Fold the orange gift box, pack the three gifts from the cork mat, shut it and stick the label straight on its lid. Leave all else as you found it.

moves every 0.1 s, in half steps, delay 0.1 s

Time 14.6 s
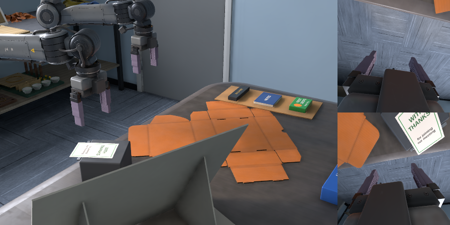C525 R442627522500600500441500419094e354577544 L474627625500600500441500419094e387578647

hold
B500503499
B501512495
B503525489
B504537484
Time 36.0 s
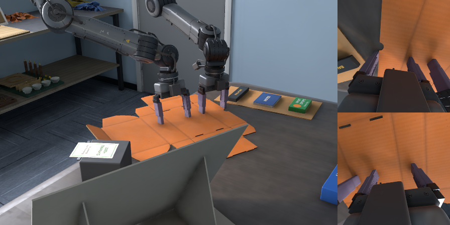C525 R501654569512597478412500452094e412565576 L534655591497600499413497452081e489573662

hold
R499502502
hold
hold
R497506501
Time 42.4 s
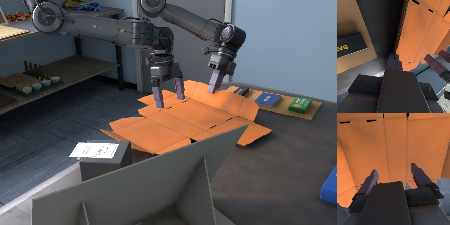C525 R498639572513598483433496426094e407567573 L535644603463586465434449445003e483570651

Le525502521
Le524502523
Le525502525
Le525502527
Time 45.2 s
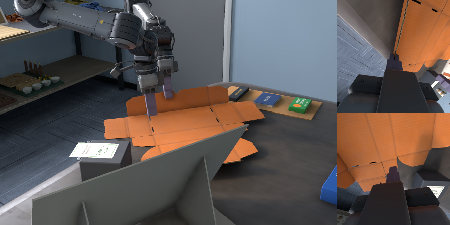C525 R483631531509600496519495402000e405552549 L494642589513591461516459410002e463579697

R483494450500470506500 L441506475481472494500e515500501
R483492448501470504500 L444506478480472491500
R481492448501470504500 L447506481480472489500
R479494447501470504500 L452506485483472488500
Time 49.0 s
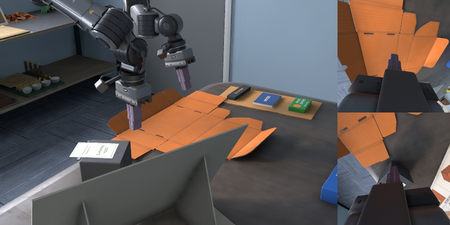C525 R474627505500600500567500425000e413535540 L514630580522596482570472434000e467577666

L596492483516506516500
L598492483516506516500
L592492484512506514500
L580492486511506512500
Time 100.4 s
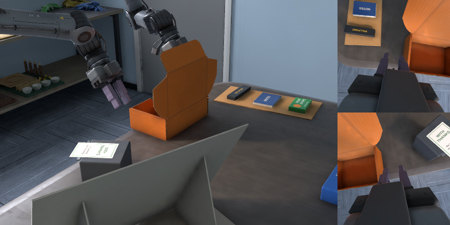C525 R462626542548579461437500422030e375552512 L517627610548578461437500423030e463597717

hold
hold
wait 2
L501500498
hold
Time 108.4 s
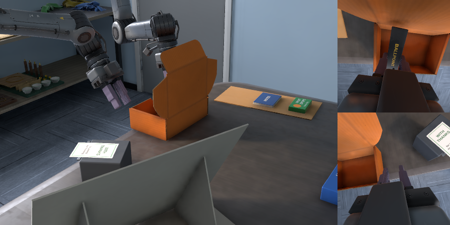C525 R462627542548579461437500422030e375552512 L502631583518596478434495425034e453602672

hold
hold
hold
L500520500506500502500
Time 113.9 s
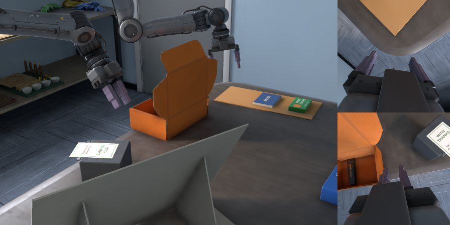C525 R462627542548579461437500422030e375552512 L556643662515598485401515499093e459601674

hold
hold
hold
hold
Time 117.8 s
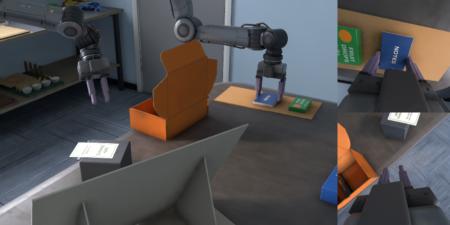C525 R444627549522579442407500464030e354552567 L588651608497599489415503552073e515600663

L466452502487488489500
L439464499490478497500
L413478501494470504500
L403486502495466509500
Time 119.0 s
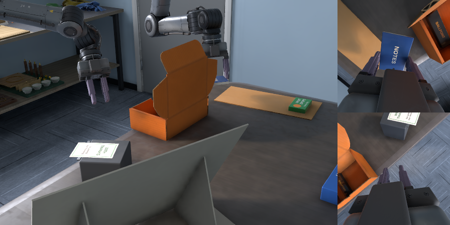C525 R444627549522579443407500464030e354552567 L536633609508596475401505487073e486602698

L415492464494468511500
L422494443494468511500
L425496425496466511500
L433498415496468511500
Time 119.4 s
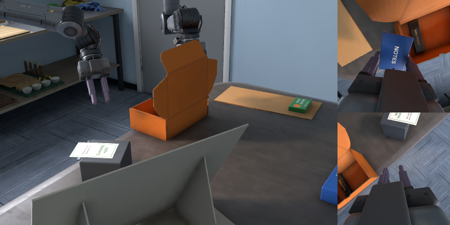C525 R444627549522579443407500464030e354552567 L516631602507596473408496462073e502602703

L438498413496470511500
L439498411497470510500
L439500411497468510500
L443498416495470509500
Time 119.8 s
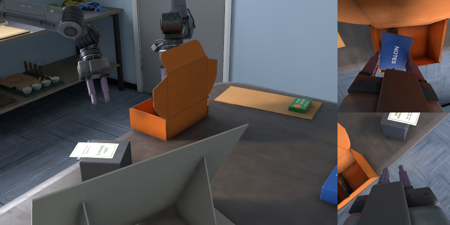C525 R444627549522579442407500464030e354552567 L501631583506596473421488440073e511604684

L447498424495474509500
L460498443498480508500
L473498462499486504500
L487500481
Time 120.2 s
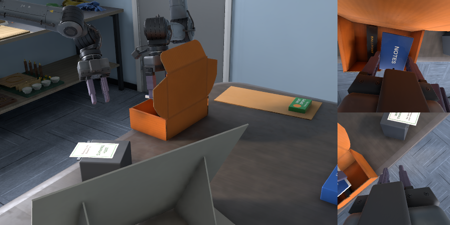C525 R444627549522579442407500464030e354552567 L490631567506596472435482426073e509602667

hold
L502500501
hold
hold
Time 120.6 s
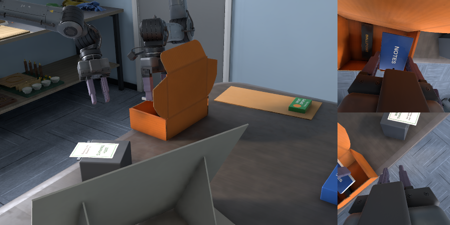C525 R444627549522579442407500464030e354552567 L488631564506596472438482424073e508601664

hold
L503520499506500500500
L505542497515500499500
L505552497520500498500
L506554496521500499500
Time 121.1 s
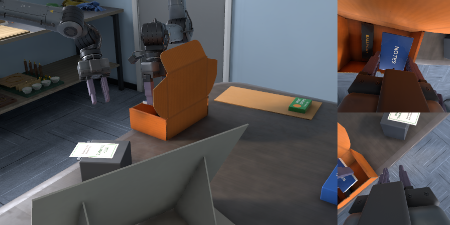C525 R444627549522579442407500464030e354552567 L489637564507598479437488423073e506600661

L505554497520500498500
L503550499516500497500
L503542499509500499500
L503536499
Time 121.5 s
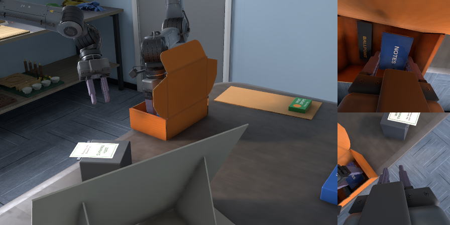C525 R444627549522579442407500464030e354552567 L489648564508599492437499422073e503599656

L500524500
L500512500500500500517
L500506500
hold
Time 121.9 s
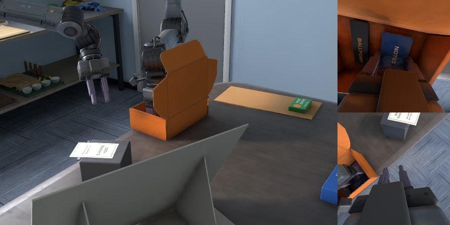C525 R444627549522579442407500464030e354552567 L490654563508599494437500422073e502599656

hold
hold
hold
hold
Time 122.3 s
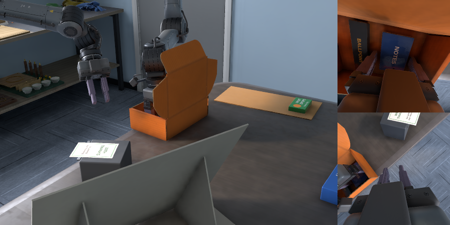C525 R444627549522579442407500464030e354552567 L490654563508599494437500422090e502599656

hold
hold
hold
L500498500
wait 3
L500472500498500499500
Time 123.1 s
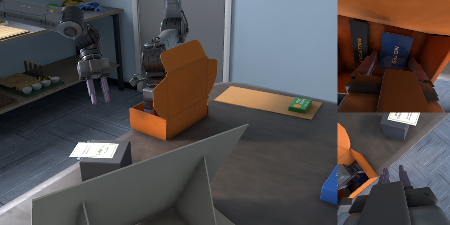C525 R444627549522579442407500464030e354552567 L490654563508599494437500422090e502599656

L500442500494500500500
L500424500482500503500
L501420503473500504500
L506436513477502501500
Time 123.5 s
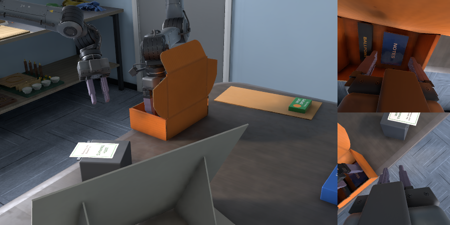C525 R444626549522579442407500464030e354552567 L490643563507599487437494422090e505600658

L517458525484506499500
L535478547492514498500
L549492570500520494500
L558498582502524492500
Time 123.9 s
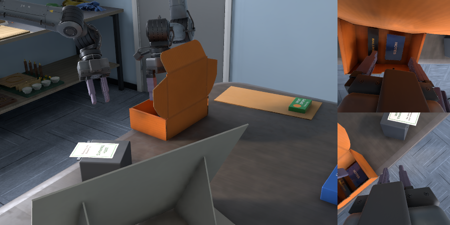C525 R444626549522579442407500464030e354552567 L494632569506596473433484427090e510602669

L561500585502526492500
L558500586503524490500
L558498586503524490500
L563498586502524492500
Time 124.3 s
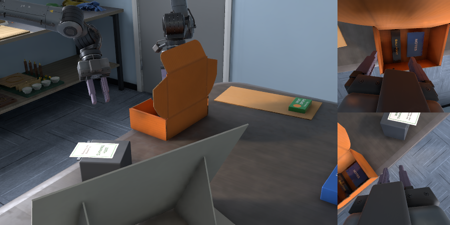C525 R444627549522579443407500464030e354552567 L507632588507596473420490441090e511603690

L564498580502524492492
L573500568503528490500
L586500551505530491500
L597502525505530491500
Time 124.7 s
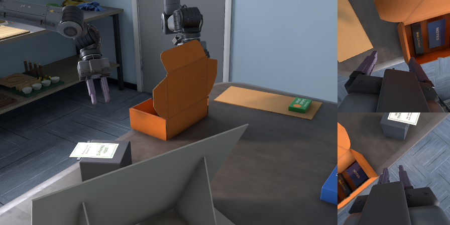C525 R444627549522579443407500464030e354552567 L522631606508596473409496459090e498602706

L601506501506530494500
L604506485506532496500
L602504476506530496500
L601504474506528494500
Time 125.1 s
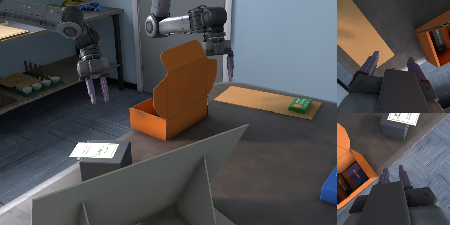C525 R444627549522579442407500464030e354552567 L544632609505597475402501483082e486603690

L603504475506530494500
L603504475506530496500
L603504475506528496500
L603504475506528496500
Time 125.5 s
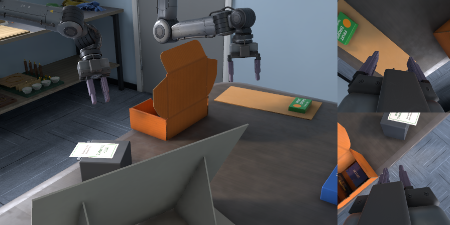C525 R444627549522579442407500464030e354552567 L567633603503598479400505506082e497603671

L602504476504530495500
L602504476504530495500
L600504476506530496500
L600504478506528496500
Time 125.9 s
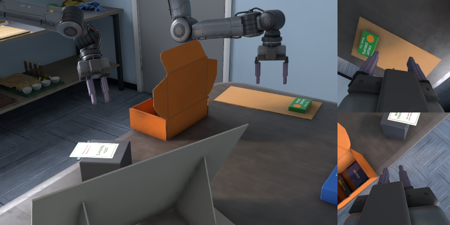C525 R444627549522579442407500464030e354552567 L590634598502598482405507529082e516598658

L595504478504528495500
L575512482505522497500
L552520488506514502500
L525534493506508506500
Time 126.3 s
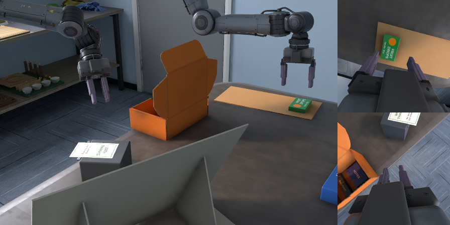C525 R444627549522579442407500464030e354552567 L610636594500599486413507548082e536589652

L508540496508502509500
L498526499
L498508499502500501500
hold
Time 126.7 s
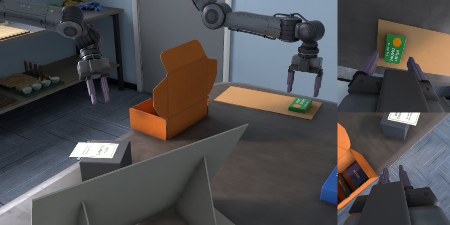C525 R444627549522579442407500464030e354552567 L614643593495599491414500552082e543584650

hold
L502516501
L503534503
L501540503
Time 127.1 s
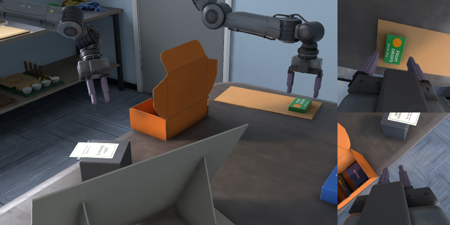C525 R444627549522579442407500464030e354552567 L614644593495599491414500552082e544584650

L501538503500500500469
L500528500
L500516500
hold
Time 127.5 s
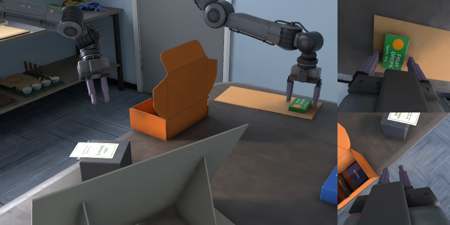C525 R444627549522579442407500464030e354552567 L614652593494599491414500552082e545583651

L500502500
hold
hold
hold
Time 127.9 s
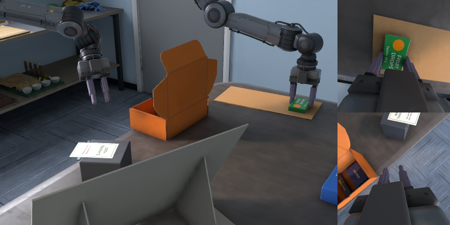C525 R444627549522579442407500464030e354552567 L614653593495599491414500552057e545583651

hold
L500472500500500500490
L496446501
L484442503500496500500
L468452507497490501500
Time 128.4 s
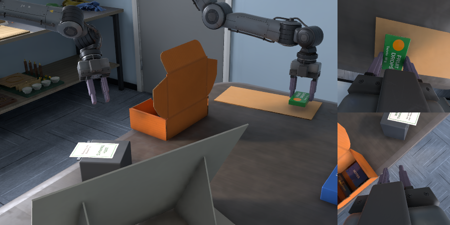C525 R444627549522579442407500464030e354552567 L613646594495599491414500551057e544584651

L439468512496482501500
L412482518496476501500
L398490522495472503500
L396490521495470503500
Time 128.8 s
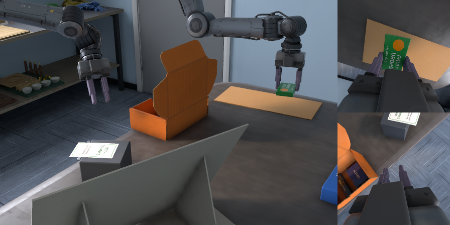C525 R444627549522579442407500464030e354552567 L598639597497599487407502538057e529593654

L399490520495468503500
L398490522495468503500
L396490521495470503500
L396490521495470503500
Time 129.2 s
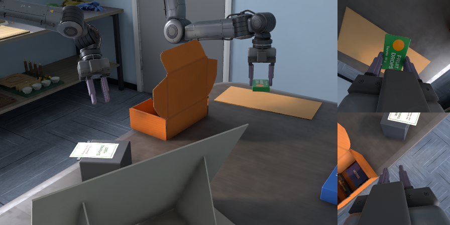C525 R444627549522579443407500464030e354552567 L575636602499598482401502514057e507601663

L396490521493470502500
L398490522493470502500
L398490522495470503500
L399490520495470503500
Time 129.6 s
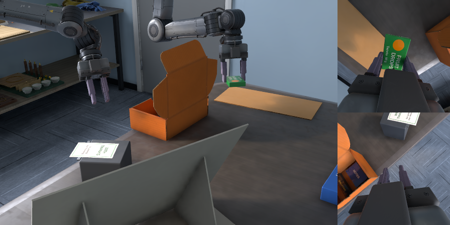C525 R444627549522579443407500464030e354552567 L552634607503597478401501490057e490603678

L400490516493470502500
L399490507493470502500
L402492485494468506500
L405494461493470508500
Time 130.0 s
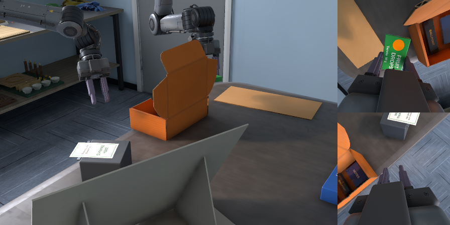C525 R444627549522579443407500464030e354552567 L529632609508596475406499466057e489602702

L415496437495472509500
L427500421497474510500
L434500413497474510500
L436500412497474510500
